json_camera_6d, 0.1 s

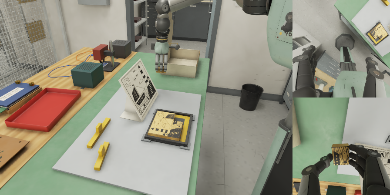R 84 -174 1181, 0 85 52, -6 52 -85, 39, tips 0 -29 145, 23 28 147, 0 27 146, -23 27 146. L 306 -108 346, 1 86 52, -38 -47 79, 126, tips 0 76 145, 23 -74 147, 0 -74 147, -23 -74 147. Base. Camera 611, -1 -86 -52
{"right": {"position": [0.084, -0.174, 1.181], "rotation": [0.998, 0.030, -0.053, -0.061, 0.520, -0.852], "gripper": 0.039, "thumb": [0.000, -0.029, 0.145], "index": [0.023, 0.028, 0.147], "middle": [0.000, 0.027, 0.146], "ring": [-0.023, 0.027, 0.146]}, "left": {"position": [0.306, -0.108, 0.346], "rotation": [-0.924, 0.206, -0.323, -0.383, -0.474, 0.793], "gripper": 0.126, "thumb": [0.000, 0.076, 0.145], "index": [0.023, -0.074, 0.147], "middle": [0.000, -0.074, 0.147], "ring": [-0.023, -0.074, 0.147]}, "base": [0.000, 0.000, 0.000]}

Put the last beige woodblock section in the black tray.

{"right": {"position": [0.105, -0.147, 1.144], "rotation": [0.990, -0.073, 0.119, 0.139, 0.503, -0.853], "gripper": 0.024, "thumb": [0.000, -0.017, 0.142], "index": [0.023, 0.021, 0.145], "middle": [0.000, 0.020, 0.145], "ring": [-0.023, 0.019, 0.145]}, "left": {"position": [0.306, -0.108, 0.346], "rotation": [-0.924, 0.204, -0.323, -0.382, -0.475, 0.793], "gripper": 0.126, "thumb": [0.000, 0.076, 0.145], "index": [0.023, -0.074, 0.147], "middle": [0.000, -0.074, 0.147], "ring": [-0.023, -0.074, 0.147]}, "base": [0.000, 0.000, 0.000]}
